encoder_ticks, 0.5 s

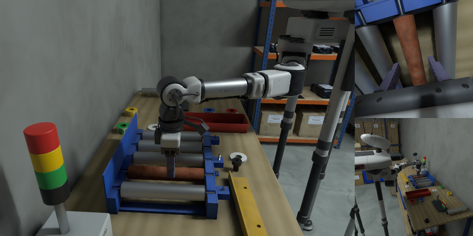R joints -68 93 92 56 86 91 18, 754 426 78, 0 -1 -100, 11 99 -1, 63. Torso joints 646. Base. Camera 773 1019 500, -5 -91 -42, -100 5 1
1280,3111,3092,2680,3024,3081,2258,63,646,0,0,2048

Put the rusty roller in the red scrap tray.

1323,3081,3107,2618,3038,3055,2277,50,646,0,0,2048
